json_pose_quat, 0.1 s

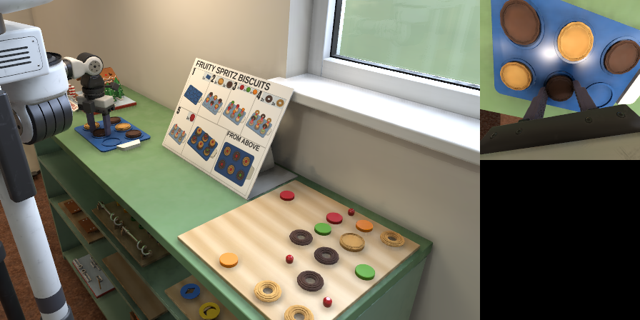R 577 363 25, 0 1 -100, 33 -94 -1, 50. Camera -80 -787 560, 69 56 -46, 64 -77 0
{"arm": {"position": [0.577, 0.363, 0.025], "rotation": [0.004, -0.986, -0.167, 0.001], "gripper": 0.050}}

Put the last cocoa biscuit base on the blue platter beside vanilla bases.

{"arm": {"gripper": 0.061}}
